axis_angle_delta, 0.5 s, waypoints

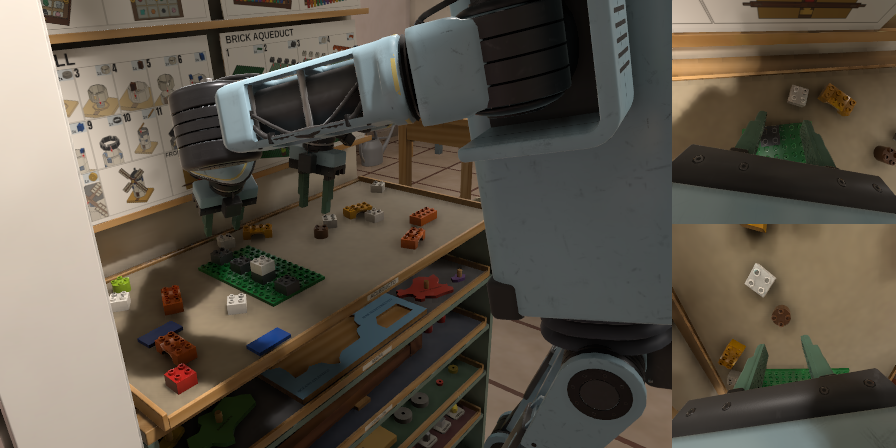R 503 -110 895, 8 9 -99, -100 4 -7, 47. L 621 49 885, 45 -24 -86, -48 -88 0, 47. Base. Camera -129 801 1305, 50 -78 -38, -85 -52 -5

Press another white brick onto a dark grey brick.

right position: 1.3 -14.8 -0.9; rotation: -0.88 0.03 0.47 15.8
left position: 2.4 -3.2 -1.0; rotation: 0.14 0.20 -0.97 2.1
base: 0.0 0.0 0.0
